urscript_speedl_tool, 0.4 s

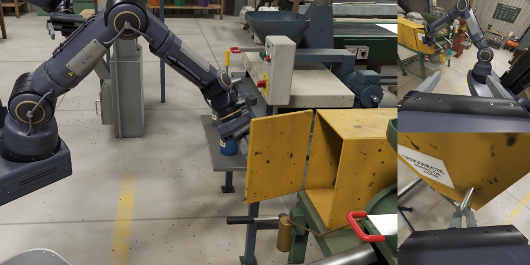R 161 542 1027, 47 82 -33, -58 1 -81, 10. L -416 303 1410, 37 31 -87, -89 -15 -43, 110. Camera 1427, 1 42 91, 100 -2 0

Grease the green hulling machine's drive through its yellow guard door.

speedl(in_tool([-0.077, -0.161, -0.054, -0.31, 0.01, 0.43]), a=5) # right
rq_move(254) # right
speedl(in_tool([-0.001, 0.000, -0.002, 0.00, 0.00, 0.00]), a=5) # left
rq_move(0) # left
